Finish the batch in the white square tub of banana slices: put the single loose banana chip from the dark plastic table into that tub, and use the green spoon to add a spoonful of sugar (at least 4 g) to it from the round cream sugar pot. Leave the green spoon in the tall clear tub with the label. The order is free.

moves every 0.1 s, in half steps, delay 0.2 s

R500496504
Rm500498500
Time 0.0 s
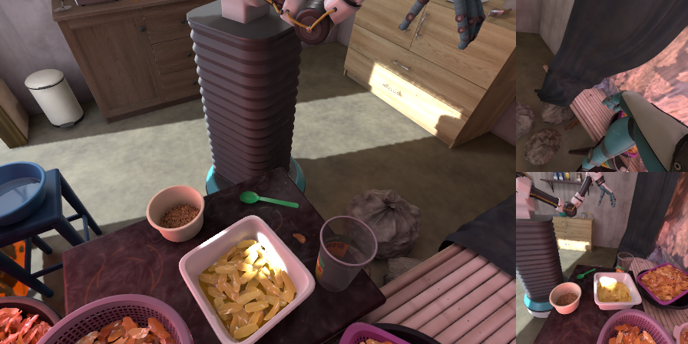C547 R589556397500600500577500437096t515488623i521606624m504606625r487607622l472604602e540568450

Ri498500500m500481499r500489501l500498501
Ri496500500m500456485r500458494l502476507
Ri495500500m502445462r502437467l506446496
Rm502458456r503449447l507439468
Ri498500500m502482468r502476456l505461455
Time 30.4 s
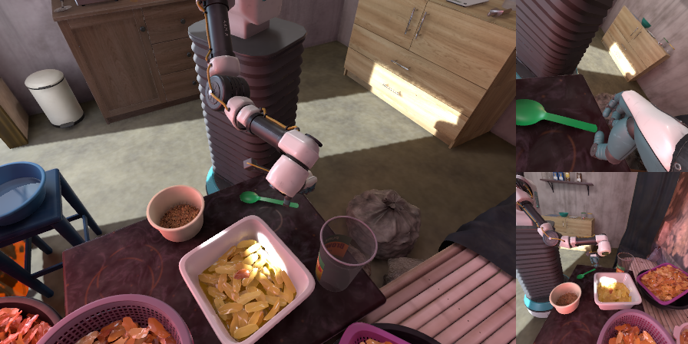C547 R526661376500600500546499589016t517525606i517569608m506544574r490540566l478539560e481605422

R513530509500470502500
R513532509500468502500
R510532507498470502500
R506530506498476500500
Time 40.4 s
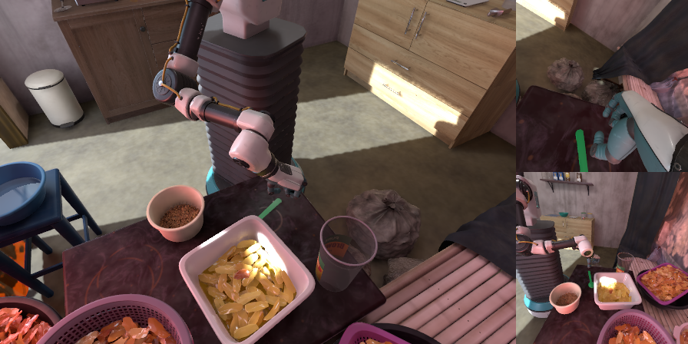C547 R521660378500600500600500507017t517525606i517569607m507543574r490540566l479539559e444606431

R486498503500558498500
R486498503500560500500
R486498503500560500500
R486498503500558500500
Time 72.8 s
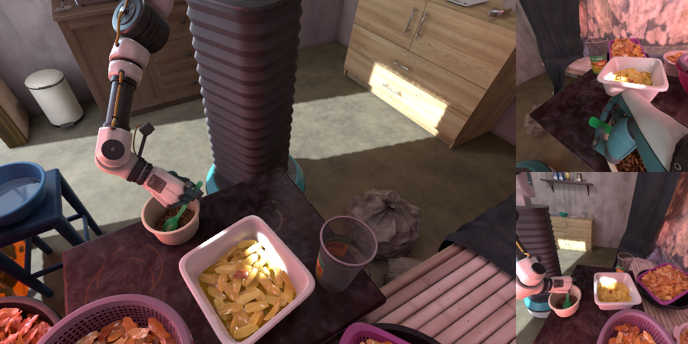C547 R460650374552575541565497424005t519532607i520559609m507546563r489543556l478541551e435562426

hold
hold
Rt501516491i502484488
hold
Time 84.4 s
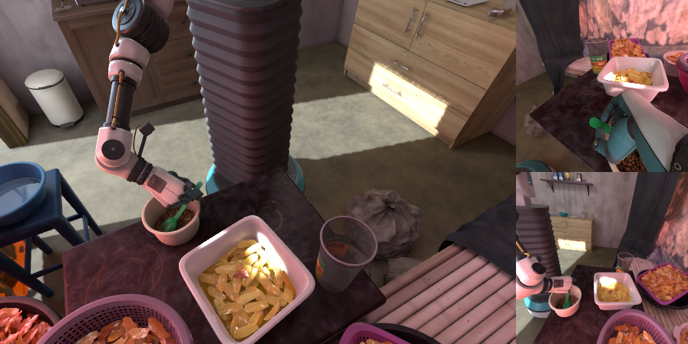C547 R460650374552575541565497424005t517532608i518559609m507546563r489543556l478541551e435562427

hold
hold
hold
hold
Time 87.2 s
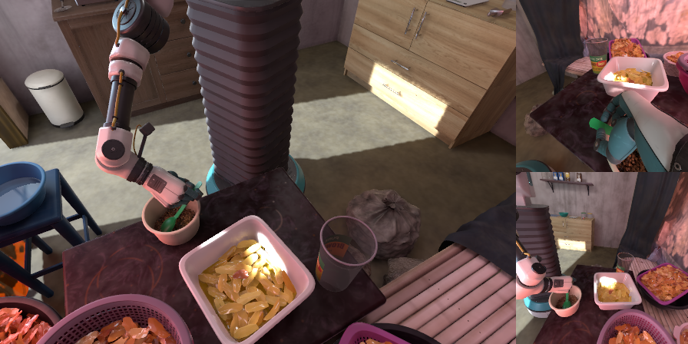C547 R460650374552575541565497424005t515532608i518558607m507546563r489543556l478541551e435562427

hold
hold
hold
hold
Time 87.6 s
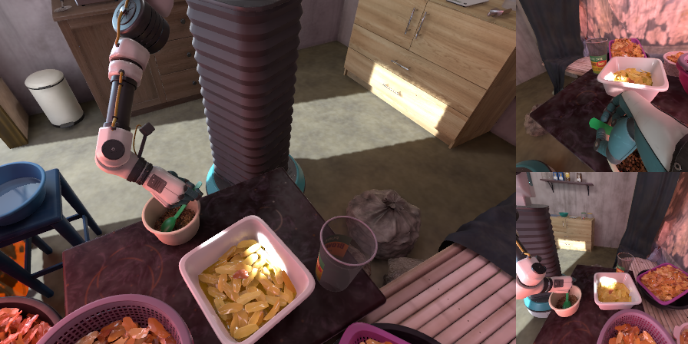C547 R460650374552575541565497424005t515532608i518558607m507546563r489543556l478541551e435562427

hold
Rt504518488
hold
hold
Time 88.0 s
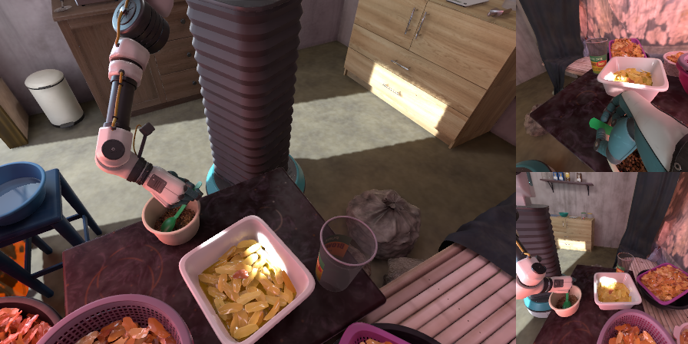C547 R460650374552575541565497424005t515532608i518558607m507546563r489543556l478541551e435562427

hold
hold
Ri503486493
hold
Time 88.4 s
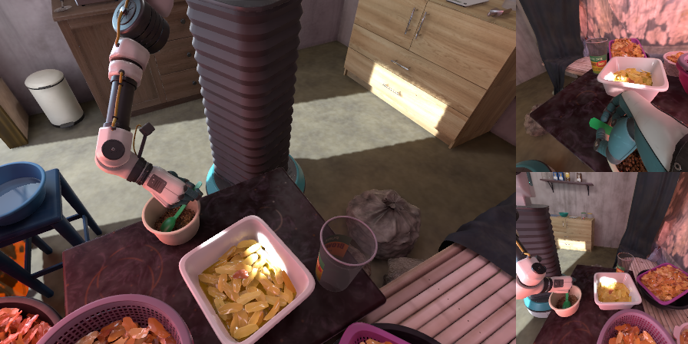C547 R460650374552575541565497424005t516532608i518558607m507546563r489543556l478541551e435562427

hold
hold
hold
hold
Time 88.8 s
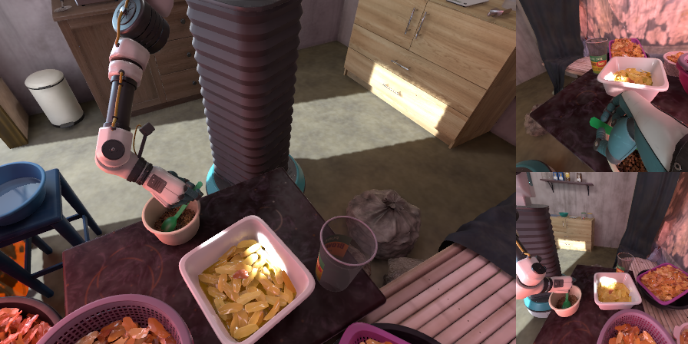C547 R460650374552575541565497424005t516532608i518559609m507546563r489543556l478541551e435562427

hold
hold
hold
hold
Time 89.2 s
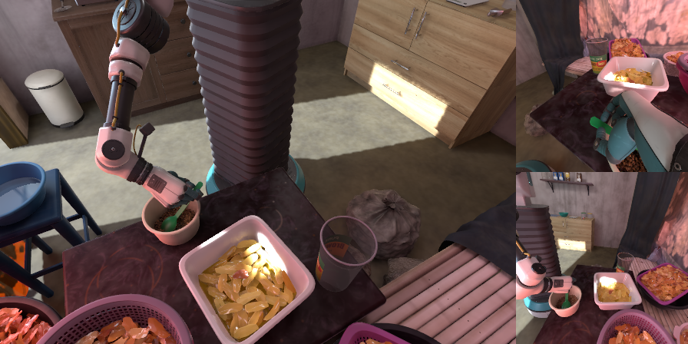C547 R460650374552575541565497424005t516533607i518559610m507546563r489543556l478541551e435562427

hold
Ri503484489
hold
R504492504
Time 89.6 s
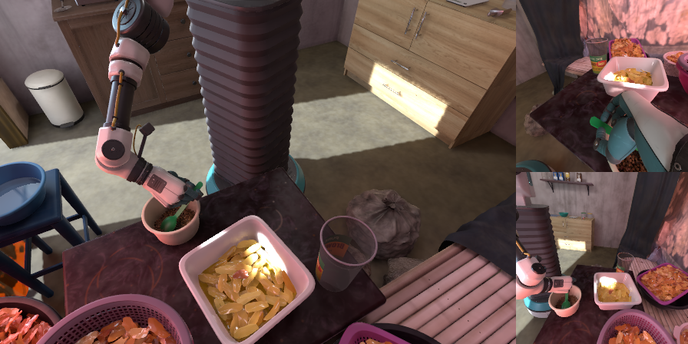C547 R460650374552575541565497424005t516533607i518559609m507546563r489543556l478541551e435562427

R510484495504504504500
R517474487510508507500
R523462480515510511500
R529458476517512513500
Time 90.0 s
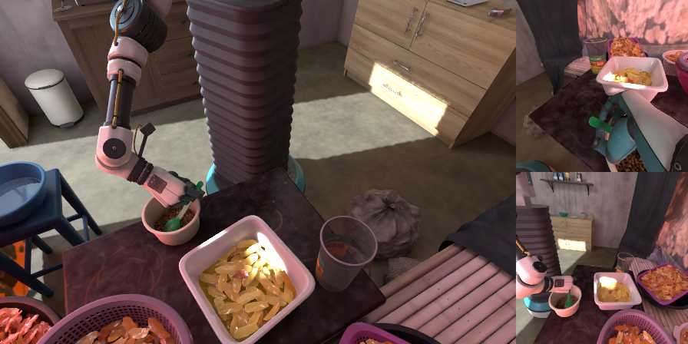C547 R461649373552575542564499423004t517533607i521559609m507546563r489543556l478541551e434561427

R535460476515516513500
R539464479513518513500
R541468487509520513500
R540470491507522514500t503516491i500484489
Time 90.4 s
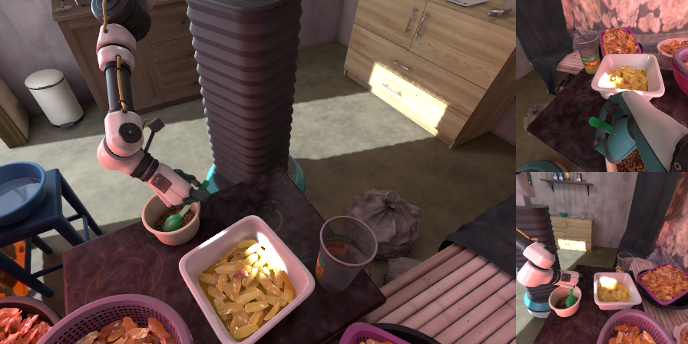C547 R466642368549574545556513418004t517533606i521559609m507546563r489543556l478541551e426556428

R538472496503524512500
R536472496499526508500
R532472500494524504500
R528472502494520502500
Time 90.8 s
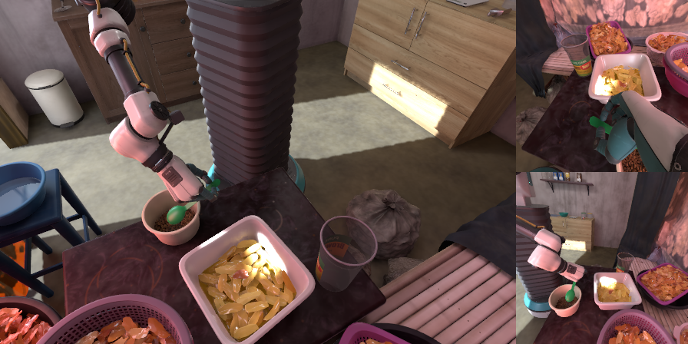C547 R474637366549577541541521411004t518533607i520559609m507546563r489543556l478541551e419548429

R518480503496512500500
R510490501
hold
hold
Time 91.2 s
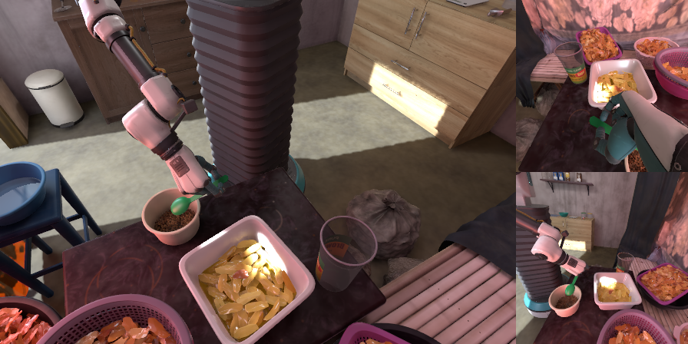C547 R478633365552579533531518407005t518533607i520559609m507546563r489543556l478541551e415541428

hold
hold
R502494494494510496500
R503492486489520491500
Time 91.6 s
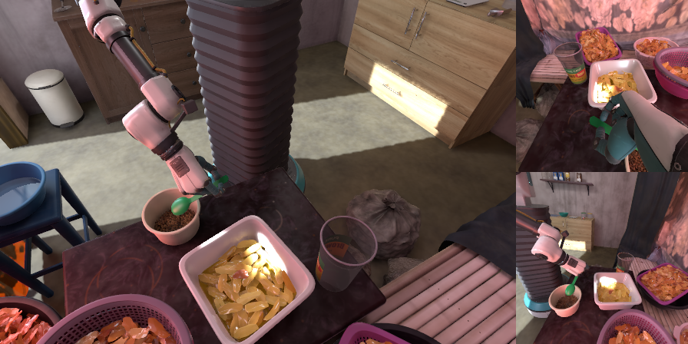C547 R478633365552579532531518407005t518533607i520559609m507546563r489543556l478541551e415541428

R501488480487526485500
R499486480487530483500
R495482478487530481500e489512519
R493478482489530479500e487514519
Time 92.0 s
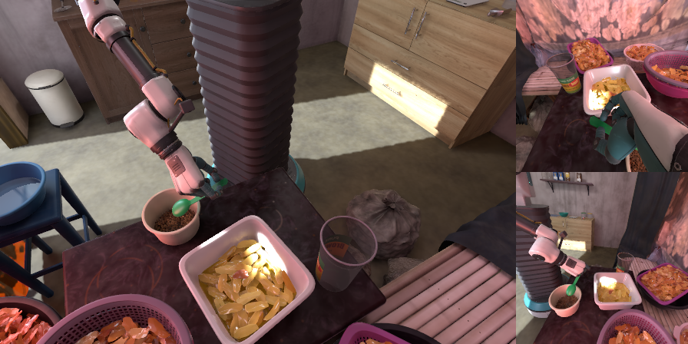C547 R478632361562576520519510402005t518533607i520559609m507546563r489543556l478541551e414541429

R491474485488530477500e489508515
R487476487488530475500e489510515
R485476489486526475500e489518521
R486478497486520475500
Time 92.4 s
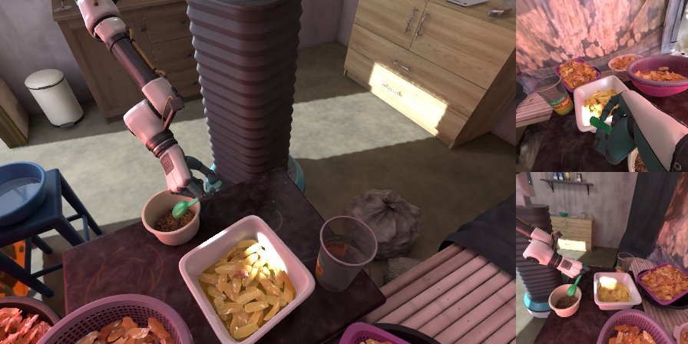C547 R475628356575566499499500400005t518533607i520559609m507546563r489543556l478541551e412541432

R484482503486516475500
R482480505486512475500
R480482507488508475500
R483482509488506475500
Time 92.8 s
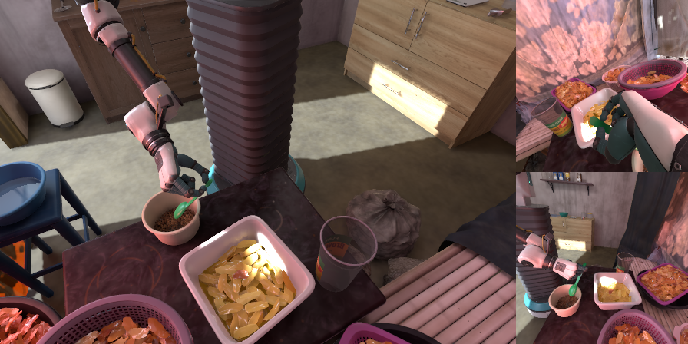C547 R472624354584552483484493402005t518533607i520559609m507546563r489543556l478541551e410544437

R481484509490506477500
R481486509492504476500
R481488509494500476500
R483490509494498476500
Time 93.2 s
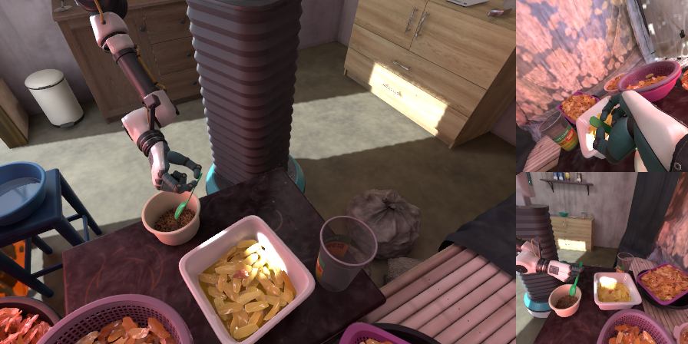C547 R468621355590535476479489403005t518533607i520559609m507546563r489543556l478541551e409552444

R484492505497498480500
R488494505499496482500t504516491i502484488
R494496504
hold
